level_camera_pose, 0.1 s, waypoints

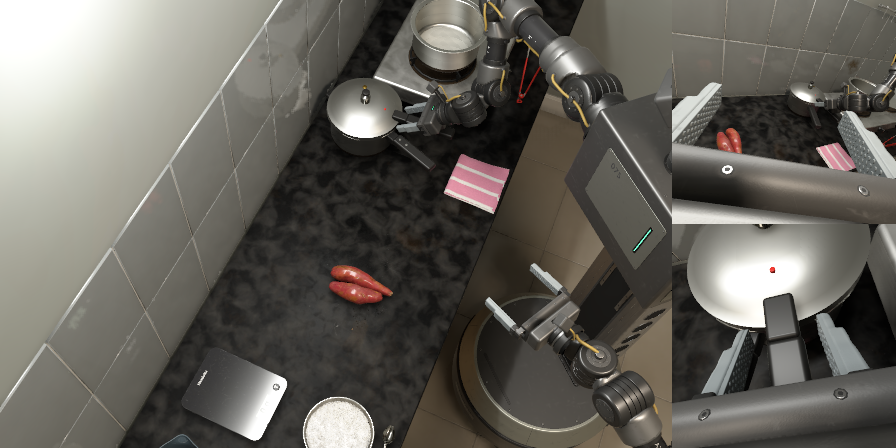R 228 1696 1294, -73 61 30, 38 0 93, 60. L 378 1353 620, -60 11 80, 80 -4 60, 110. Camera 2666, 2 87 49, 100 -2 0
R557924573427561530538500593060 L594838405440511580580496560110

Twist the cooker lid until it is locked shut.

R557923571433568530542501591110 L595838405440510580580496560110
